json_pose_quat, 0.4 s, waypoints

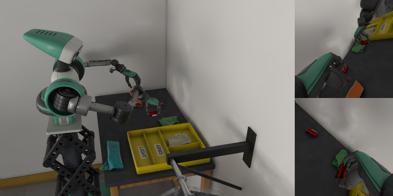R 535 105 96, 5 1 -100, 99 14 5, 51, tips 15 13 124, 21 79 125, 4 79 125, -13 71 122, -28 74 109. L 445 356 184, 21 -14 -97, -80 54 -26, 34, tips 15 -22 124, 21 -71 125, 4 -72 125, -13 -72 122, -28 -74 109. Base. Camera 190 -1494 1069, 17 87 -47, 98 -20 -3
{"right": {"position": [0.535, 0.105, 0.096], "rotation": [0.015, 0.657, 0.754, 0.021], "gripper": 0.051, "thumb": [0.015, 0.013, 0.124], "index": [0.021, 0.079, 0.125], "middle": [0.004, 0.079, 0.125], "ring": [-0.013, 0.071, 0.122], "little": [-0.028, 0.074, 0.109]}, "left": {"position": [0.445, 0.356, 0.184], "rotation": [0.062, -0.466, 0.875, -0.114], "gripper": 0.034, "thumb": [0.015, -0.022, 0.124], "index": [0.021, -0.071, 0.125], "middle": [0.004, -0.072, 0.125], "ring": [-0.013, -0.072, 0.122], "little": [-0.028, -0.074, 0.109]}, "base": [0.000, 0.000, 0.000]}

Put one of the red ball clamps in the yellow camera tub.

{"right": {"position": [0.578, -0.042, 0.109], "rotation": [0.015, 0.676, 0.737, 0.020], "gripper": 0.037, "thumb": [0.015, 0.027, 0.122], "index": [0.021, 0.069, 0.124], "middle": [0.004, 0.072, 0.124], "little": [-0.027, 0.074, 0.109]}, "left": {"gripper": 0.035, "thumb": [0.015, -0.021, 0.125], "index": [0.021, -0.071, 0.126], "ring": [-0.013, -0.071, 0.122], "little": [-0.028, -0.073, 0.109]}}
